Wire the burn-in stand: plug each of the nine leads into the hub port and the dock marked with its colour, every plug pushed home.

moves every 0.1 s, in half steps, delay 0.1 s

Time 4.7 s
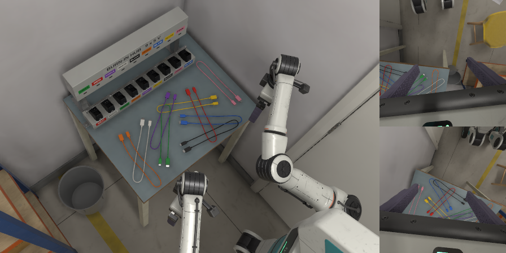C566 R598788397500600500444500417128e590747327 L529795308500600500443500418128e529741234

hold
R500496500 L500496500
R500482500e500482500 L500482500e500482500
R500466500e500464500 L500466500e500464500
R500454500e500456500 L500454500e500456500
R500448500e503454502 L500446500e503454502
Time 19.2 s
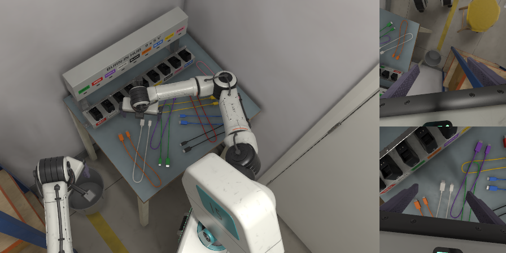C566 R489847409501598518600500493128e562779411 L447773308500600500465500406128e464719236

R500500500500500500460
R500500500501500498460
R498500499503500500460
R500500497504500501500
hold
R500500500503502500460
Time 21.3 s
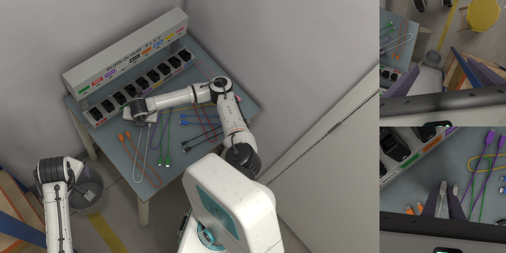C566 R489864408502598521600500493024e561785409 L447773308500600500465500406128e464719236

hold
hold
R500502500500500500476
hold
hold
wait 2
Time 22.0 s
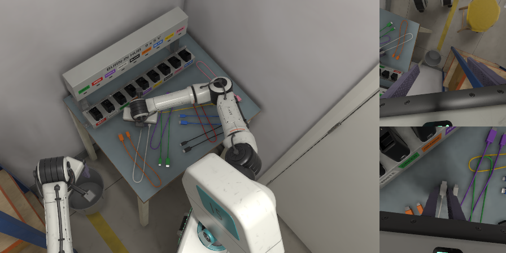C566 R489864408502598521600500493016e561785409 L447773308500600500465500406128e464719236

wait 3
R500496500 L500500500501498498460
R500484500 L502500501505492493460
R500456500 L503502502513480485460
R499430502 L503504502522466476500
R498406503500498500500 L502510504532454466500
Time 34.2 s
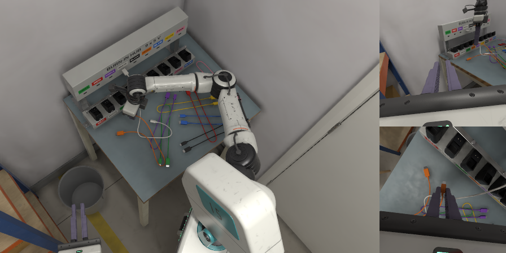C566 R484839411488599507546499589012e570774412 L441819311482517597598503518017e476792176

R539510559515558520500
R524532542512538511500
R509546526507520505500
R495546521503508502500
R485538521
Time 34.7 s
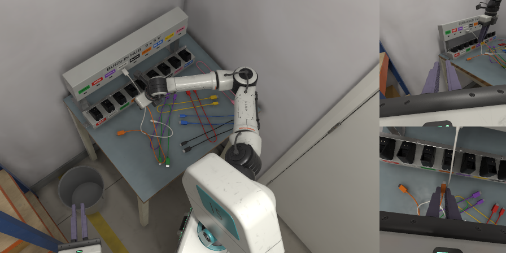C566 R491845423480595524576500565012e578773412 L441819311482517597598503518017e476792176

R482528522
R484520518e483506500
R489512512
R494504508
R498502503
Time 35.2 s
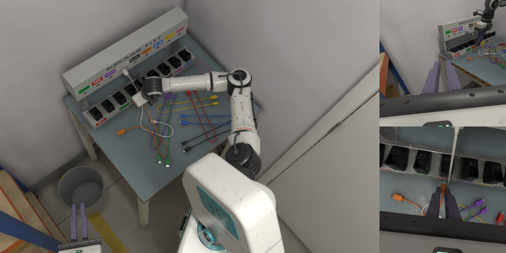C566 R487851428480595524576500565012e575775412 L441819311482517597598503518017e476792176

hold
R500500500
hold
hold
R498500503
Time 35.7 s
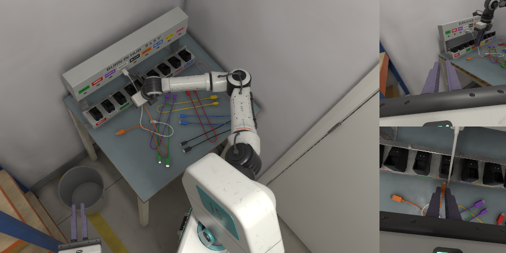C566 R487851428480595524576500565012e575775412 L441819311482517597598503518017e476792176

R494500508
R491500509
R491500509
R490500510502500501500
R492500511502500504500
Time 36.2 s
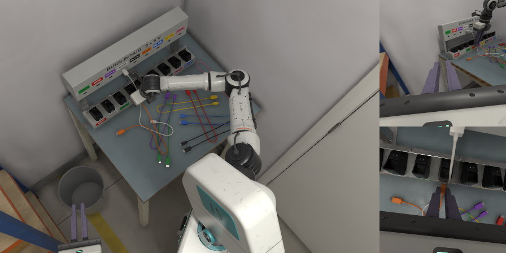C566 R485851430480595524576500565012e573776412 L441819311482517597598503518017e476792176

R492500511
hold
hold
hold
R489500512
R487500515
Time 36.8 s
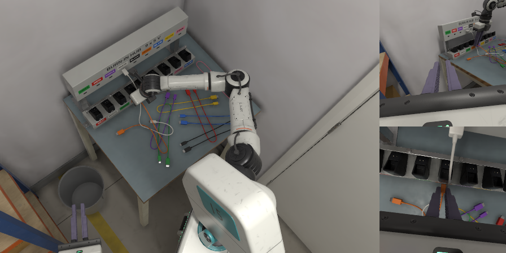C566 R485851430479595524576500565012e573776412 L441819311482517597598503518017e476792176

hold
R492500511503500502500
hold
hold
R495500507
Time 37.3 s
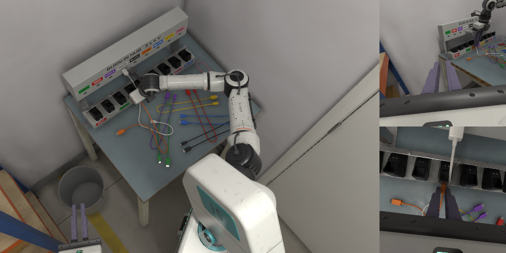C566 R485851431480595524576500565012e572776412 L441819311482517597598503518017e476792176

R498500503502500501500
R500500500500500500500
R502500497
hold
hold
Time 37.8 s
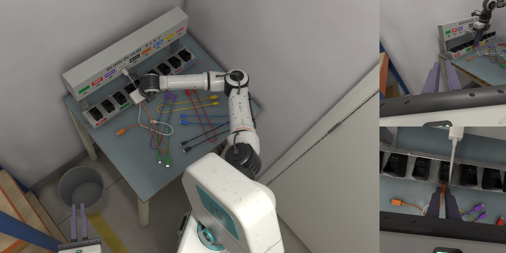C566 R485851431480595524576500565012e573776412 L441819311482517597598503518017e476792176

R502500497498500499510
hold
hold
hold
hold
hold
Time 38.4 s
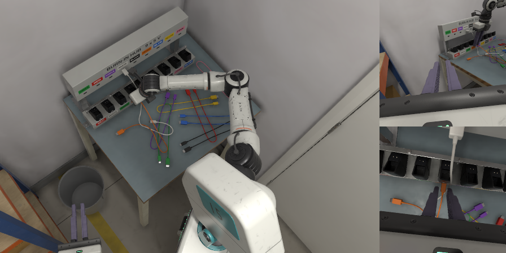C566 R485851430480595524576500565022e573776412 L441819311482517597598503518017e476792176

hold
R501494498
R505488496
R510478493500502500500
R517470490498506499500
R527472497497518498500
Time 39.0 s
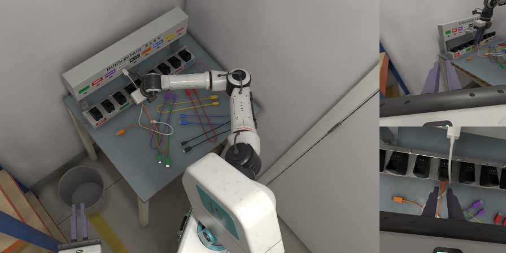C566 R487847429481595524578500563022e575774412 L441819311482517597598503518017e476792176

R541480512493536495500
R558492526489554495500
R569500537485568494486
R574502540483574496500
R574504540483574496500
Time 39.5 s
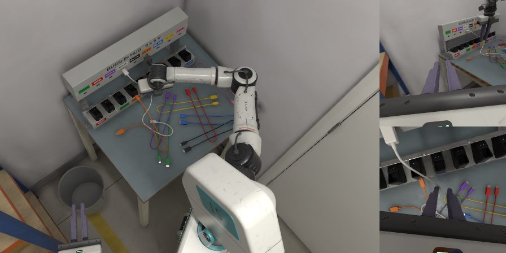C566 R503844436496598519599501516022e580771412 L441819311482517597598503518017e476792176

R568508536485568497500
R557512530488556499500
R547516521491536499497
R538518512496520495500
R539520511499510492504
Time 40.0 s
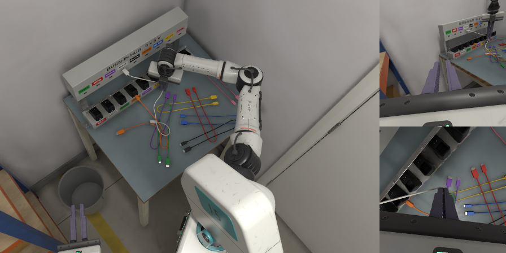C566 R511844442498599510596504474003e583769412 L440819311482517597598503518017e476792176

L504498505
R537518507498504489500
L503498502
hold
R529518504 L503498500
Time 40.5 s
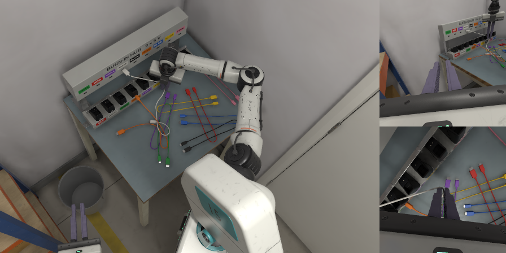C566 R512844442498600510596504473007e584768412 L441819311482517597598503518017e476792176

hold
R502502501500500500500
hold
R510506503
hold
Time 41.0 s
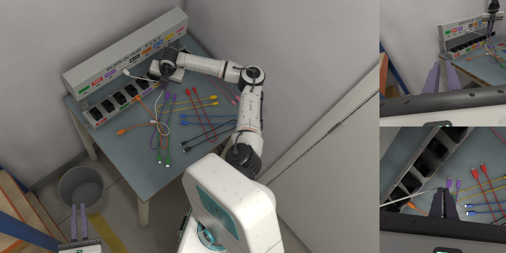C566 R511844442496599510596506473005e584768412 L441819311482517597598503518017e476792176

hold
R502500501500500500500
hold
hold
hold
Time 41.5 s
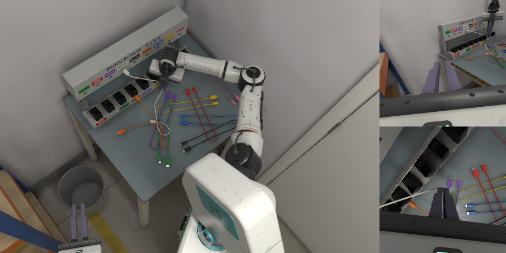C566 R510843442496599510596507472005e584768412 L441819311482517597598503518017e476792176

R500500500500500500500
hold
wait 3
R500500500500500500500
hold
hold
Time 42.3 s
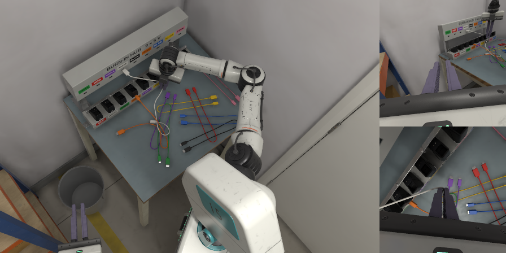C566 R510843442495599509595508471004e584768412 L441819311482517597598503518017e476792176

hold
R502502501500498500522
hold
hold
hold
hold
